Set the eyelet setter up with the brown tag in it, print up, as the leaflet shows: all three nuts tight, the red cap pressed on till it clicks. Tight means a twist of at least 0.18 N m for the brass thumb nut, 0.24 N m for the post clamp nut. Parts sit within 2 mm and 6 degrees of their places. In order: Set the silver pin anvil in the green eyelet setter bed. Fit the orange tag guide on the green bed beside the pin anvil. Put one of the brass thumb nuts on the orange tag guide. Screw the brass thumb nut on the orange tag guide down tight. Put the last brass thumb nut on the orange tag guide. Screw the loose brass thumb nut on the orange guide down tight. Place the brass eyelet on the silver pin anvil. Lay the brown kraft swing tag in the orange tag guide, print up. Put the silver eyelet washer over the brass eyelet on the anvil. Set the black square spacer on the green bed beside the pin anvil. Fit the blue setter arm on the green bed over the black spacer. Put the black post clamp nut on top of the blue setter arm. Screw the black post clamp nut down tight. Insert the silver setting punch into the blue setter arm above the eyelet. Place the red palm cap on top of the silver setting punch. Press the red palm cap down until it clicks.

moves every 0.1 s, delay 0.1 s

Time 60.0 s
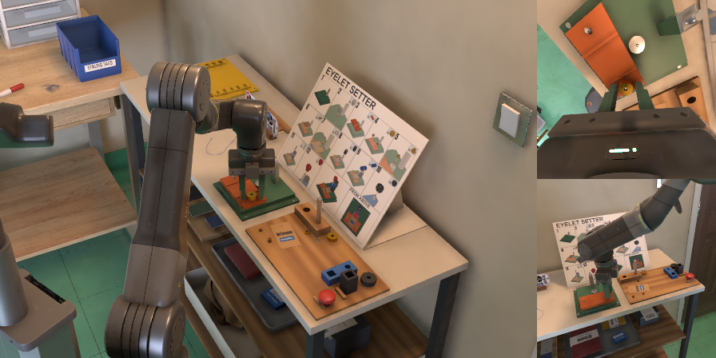C536 R490774605500600500600500507033e459660537

R499500499500458500500
R500499499500450500500
R500499499500446500500
R500499498500445500500
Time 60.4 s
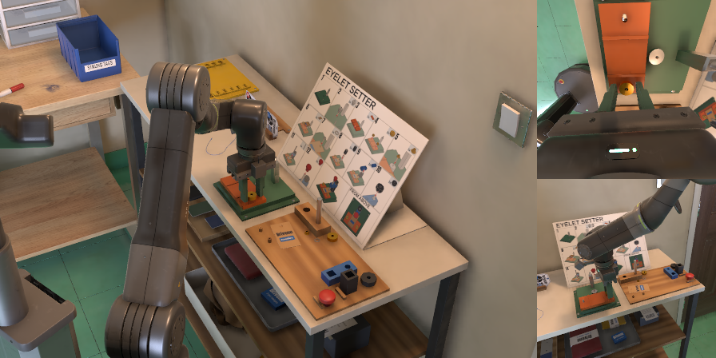C536 R489774605500600500579500562033e459660537

R500499498500445500500
R500499499500445500500
R500499499500445500500
R500499499500445500500
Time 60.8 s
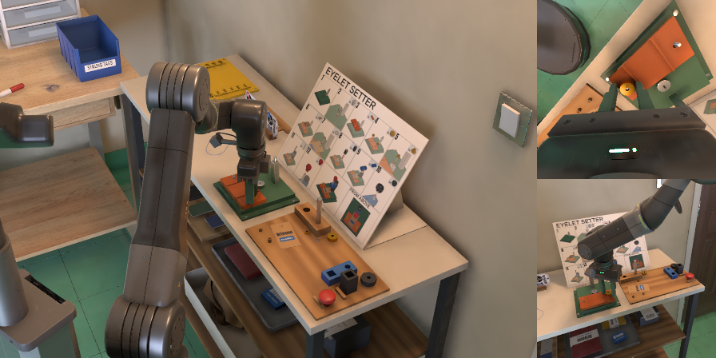C536 R489774605500600500507500600033e459660537

R500499499500445500500
R500499499500445500500
R500499499500445500500
R500499499500445500500
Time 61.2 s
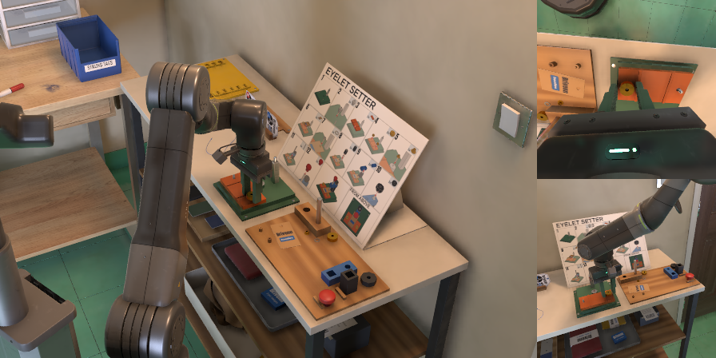C536 R489774605500600500430500572033e459660537

R501499499500445500500
R501499499500446500500
R500500498500446500500
R500500498500445500500
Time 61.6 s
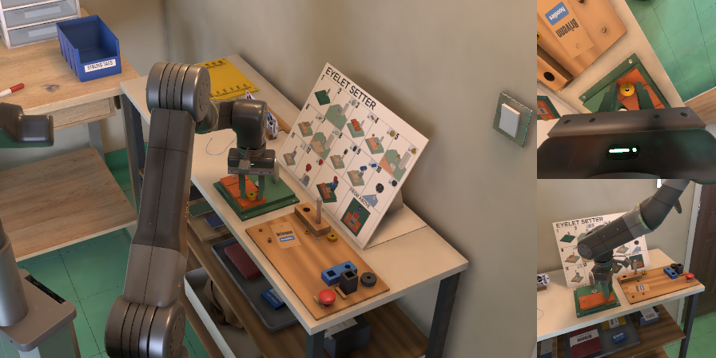C536 R490774605500600500400500497033e459660537

R500499499500445500500
R500499499500445500500
R500499499500445500500
R500499499500445500500
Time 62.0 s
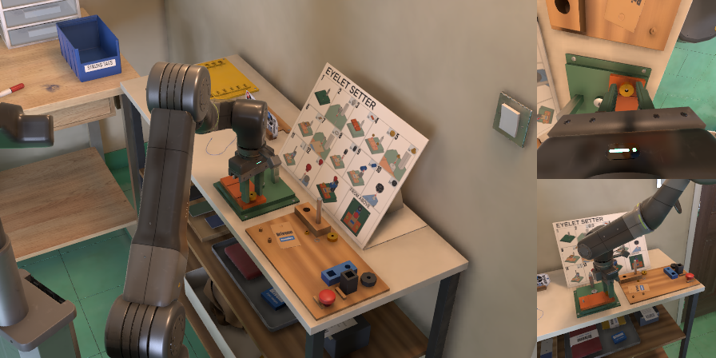C536 R489774605500600500435500424033e459660537

R500499499501445500500
R500499499501445500500
R500499498500445500500
R500499499500447500479
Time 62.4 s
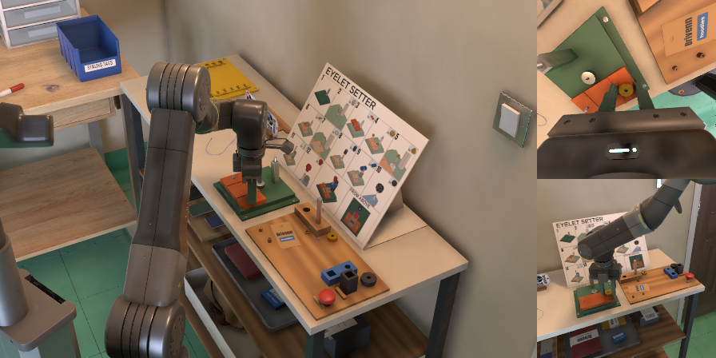C536 R489774605500600500513500401033e459660537

R500499499500454500500
R500499499500464500500
R500499499501481500500
R501499498501498500500
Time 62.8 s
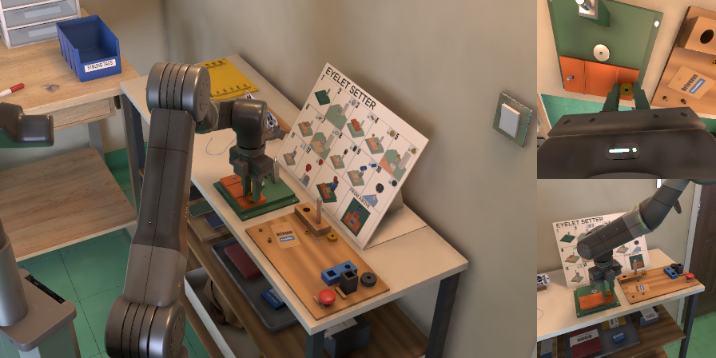C536 R489774605500600500574500432024e459661537

R501499498500515500500
R500499498500530500500
R500499498500543500500
R501499498500551500500
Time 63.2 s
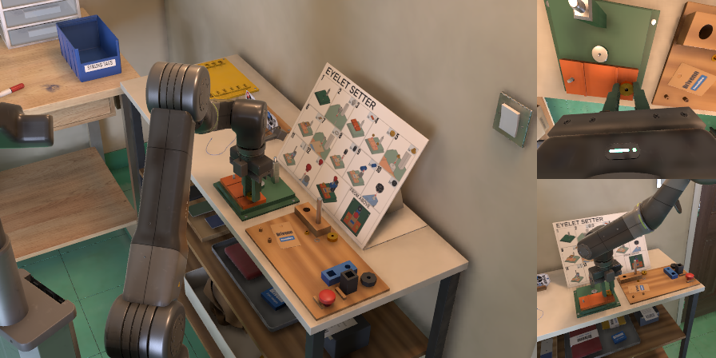C536 R489774605500600500561500420023e459660537

R501499498500555500500
R501499498500556500500
R501499498500556500500
R501499498500556500500
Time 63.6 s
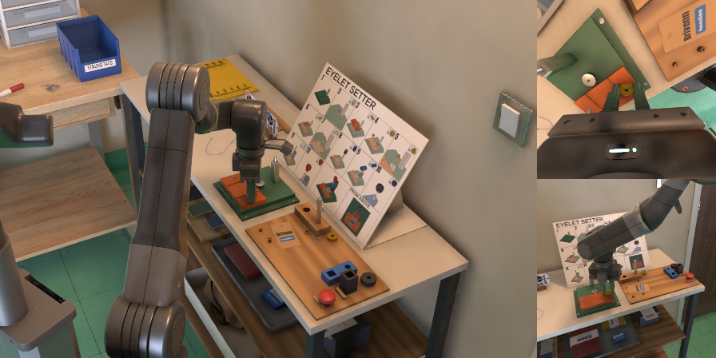C536 R489774605500600500486500401023e459660537

R501499498500556500500
R501499498500556500500
R501499498500556500500
R501499498500556501500
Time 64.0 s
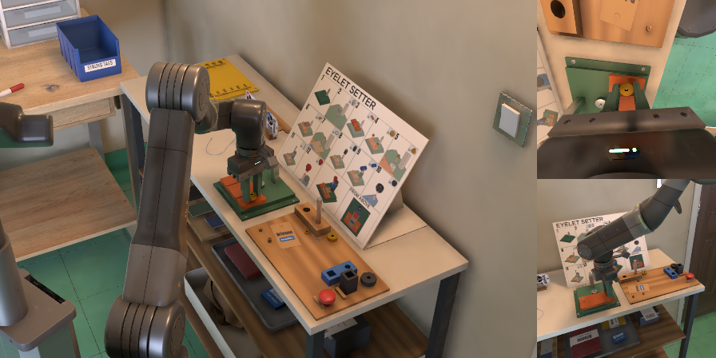C536 R489774605500600500417500444023e459660537

R501499498500556501500
R501499498500556500500
R501499498500556500500
R501499498500556500500
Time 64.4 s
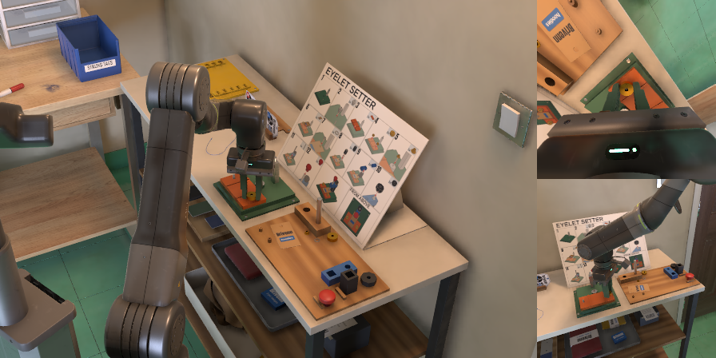C536 R489774605500600500403500524023e459660537

R501499498500556500500
R501499498500556500500
R501499498500556500500
R501499498500556500500
